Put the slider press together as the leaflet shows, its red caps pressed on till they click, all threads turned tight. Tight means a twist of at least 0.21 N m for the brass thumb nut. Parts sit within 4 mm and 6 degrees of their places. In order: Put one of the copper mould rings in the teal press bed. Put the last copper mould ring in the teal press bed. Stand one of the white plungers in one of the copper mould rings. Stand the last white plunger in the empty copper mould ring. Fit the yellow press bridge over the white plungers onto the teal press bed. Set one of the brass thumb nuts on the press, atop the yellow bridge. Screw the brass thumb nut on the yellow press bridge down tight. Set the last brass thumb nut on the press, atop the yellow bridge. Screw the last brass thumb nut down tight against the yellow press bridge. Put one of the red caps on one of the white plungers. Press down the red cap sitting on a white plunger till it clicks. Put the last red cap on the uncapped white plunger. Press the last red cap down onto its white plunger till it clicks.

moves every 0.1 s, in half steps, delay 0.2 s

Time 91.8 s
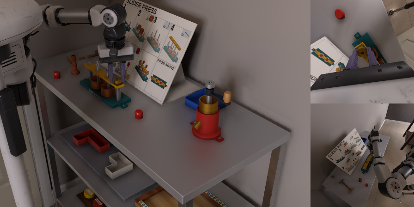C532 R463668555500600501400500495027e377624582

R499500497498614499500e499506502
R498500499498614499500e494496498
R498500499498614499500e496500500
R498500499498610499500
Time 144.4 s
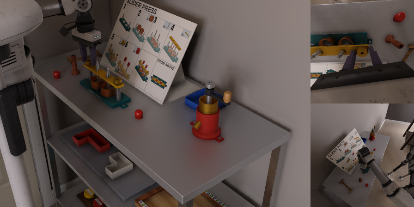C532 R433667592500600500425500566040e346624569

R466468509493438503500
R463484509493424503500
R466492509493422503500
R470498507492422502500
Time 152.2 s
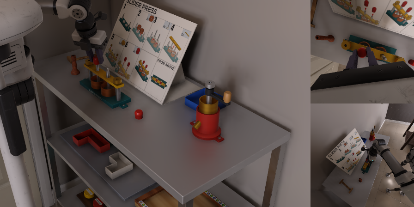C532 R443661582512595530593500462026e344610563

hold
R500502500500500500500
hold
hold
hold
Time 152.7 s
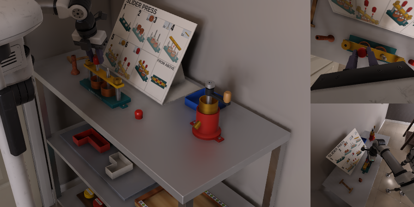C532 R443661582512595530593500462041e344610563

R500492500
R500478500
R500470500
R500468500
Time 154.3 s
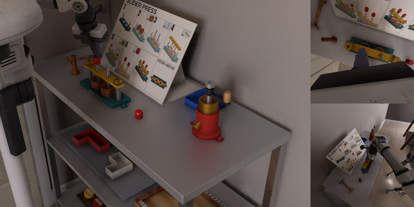C532 R443656583512595530593500462000e345607563

hold
R500514500
R500520500
R500526500
R500530500
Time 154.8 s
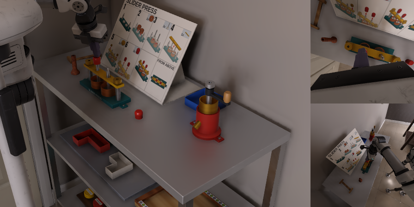C532 R443656583512594530593500462000e345608563

R500534500
R500538500
hold
hold
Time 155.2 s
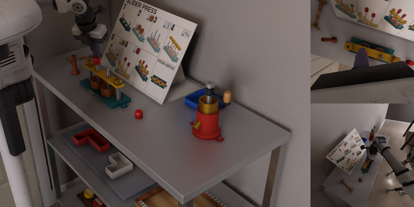C532 R443656583513594532593500462000e345608563

R500526500
R499512502
R500502500
R500494500497500501540
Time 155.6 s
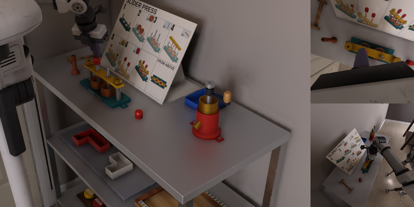C532 R443656583512594531593500462000e345608562

R500492500500500500540
R500494500500500500540
R500498500500500500540
R500500500500500500532
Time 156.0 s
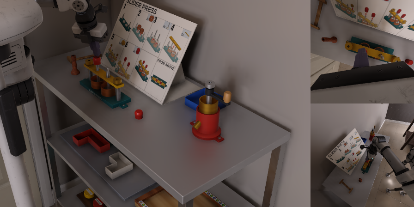C532 R443655583512595530593500462010e345607562

hold
hold
hold
R500502500
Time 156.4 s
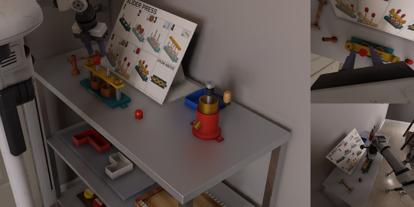C532 R443655583512595530593500462042e345607562

R498510496
R497520491
R495530492
R498536496
R500524500
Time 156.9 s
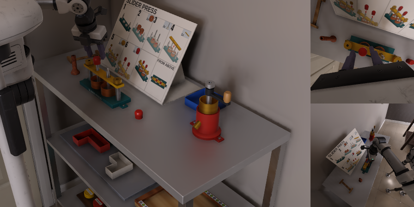C532 R442659582512595530593500462042e344608562

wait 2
R500500500500500500460
R500502500500500500460
R500502500500500500460
hold
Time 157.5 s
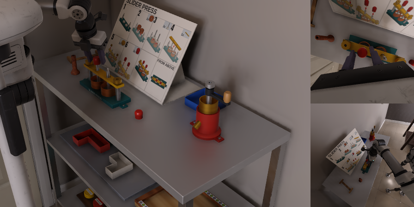C532 R442662582512595530593500462042e344609563

hold
R500500500500500500467
hold
hold
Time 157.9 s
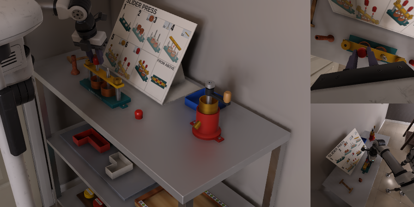C532 R442662582512595530593500462026e344609563

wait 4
R500492500
R500486500
R500484500
R500486500
R500492500
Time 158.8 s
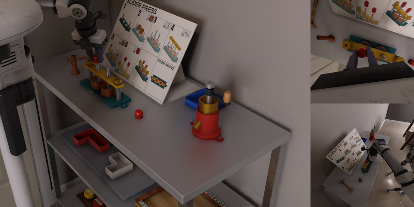C532 R442660582512595530593500462026e344608562

hold
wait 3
R500508500
R500516500
R500516500
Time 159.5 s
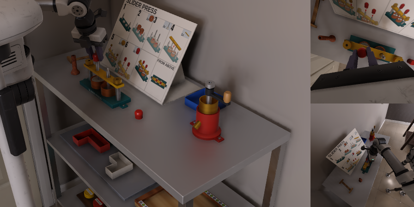C532 R442659582512595530593500462026e344608562

R500510500
R500504500
hold
hold
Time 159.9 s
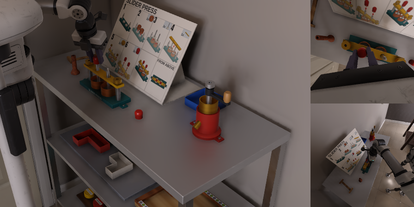C532 R442662582512595530593500462026e344609563

R500500500500500500516
hold
hold
hold
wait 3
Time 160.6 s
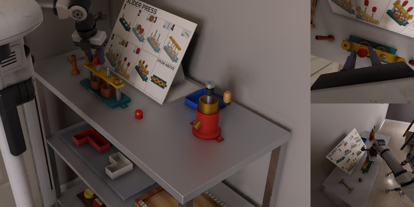C532 R442662582512595530593500462042e344609563

hold
R501472498
R504444493500500500506e506490499
R522436469500506500500e527504520
R542448442500510500500e547498530
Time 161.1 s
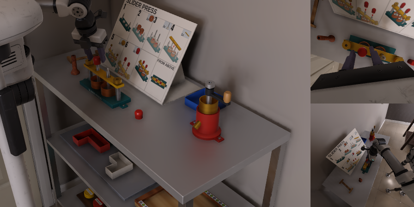C532 R443656581512595530593500462042e345608562

R559478424499516502500e561482530
R565508418499520502500e570484531
R568526417498522499500e584516547
R566532419498524499500e588524547
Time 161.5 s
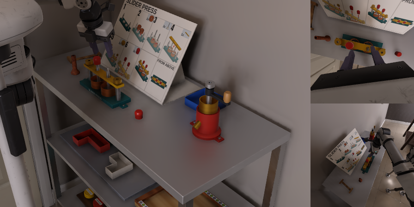C532 R454650566515595528588501452048e357606569

R568538420499524502500e593506536
R565542421499524502500
R564546422498524499500
R561552427498524499500
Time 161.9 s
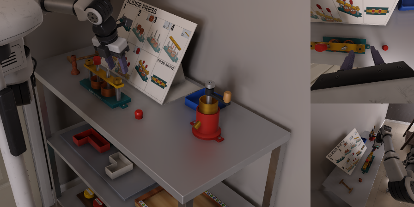C532 R469658549519595525578501438048e377608577

R553564436500520500500
R544572447500516500500
R529566466498510499500
R516550482
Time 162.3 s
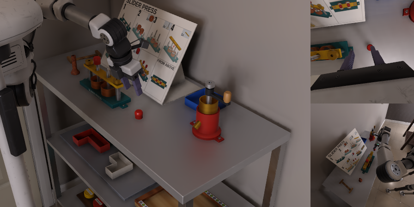C532 R480671535522595522568501427048e396608579

R504528493
hold
hold
hold
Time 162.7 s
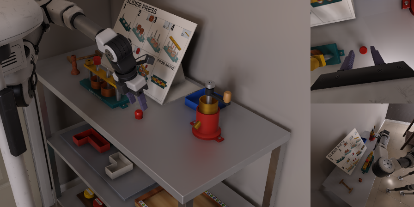C532 R482679533523595521567500426048e401611580

R500500500
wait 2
R501520498e509516504
R502542497
R501548498
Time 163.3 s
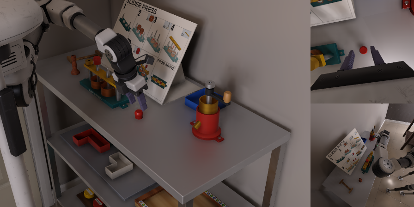C532 R482680533523595521567500426048e401612580

R500538500
R500522500
hold
hold
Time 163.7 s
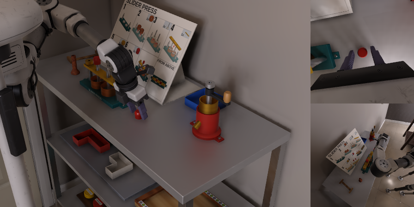C532 R482688532523595521567500425048e403616581

R500500500500500500460
R500500500500500500460
R500500500500500500460
hold
R500500500500500500460
hold
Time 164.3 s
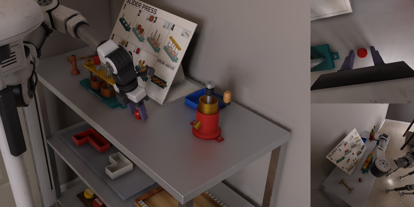C532 R483688532523595521567500425033e403616581

hold
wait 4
R494468506
R489436514
R478418526
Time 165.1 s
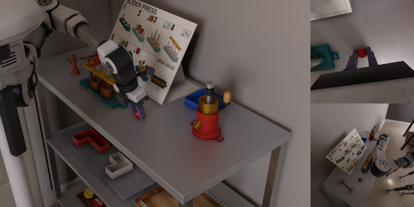C532 R482688532523595521567500425026e402615581

R471414538
R462414547500498500500
R459418552
R453426558500498500500
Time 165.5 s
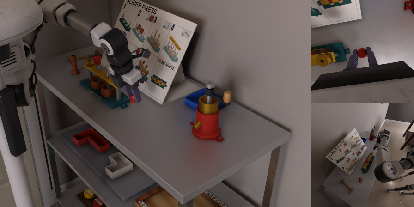C532 R477670539523595521567500426026e387609579

R450434563502496501500
R447442568
R445454571500498500500e423526483
R442480572
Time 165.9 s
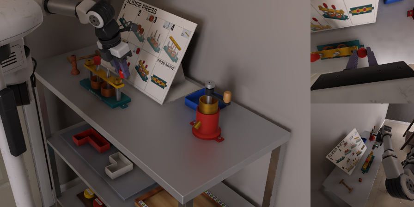C532 R467654551523595521568500427026e369610575

R445508567
R465530544
R485538519
R497528505
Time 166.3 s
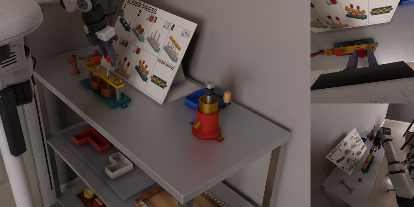C532 R455652566523595521569499428026e354618572

hold
hold
hold
hold
